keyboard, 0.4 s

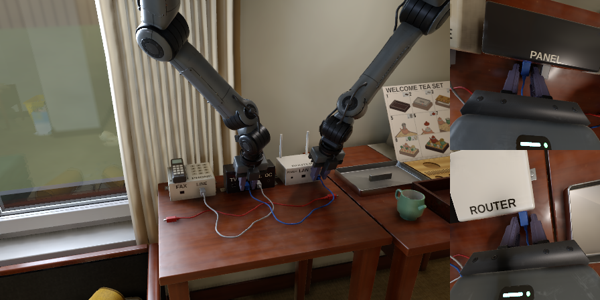R 295 505 957, -8 91 40, 98 0 20, 26. L 52 505 909, -8 91 41, 98 0 19, 26. Base. Camera 545, -2 39 92, 100 4 0

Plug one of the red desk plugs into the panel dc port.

R> d2 r24 s12 e6 L> r30 s16 q6
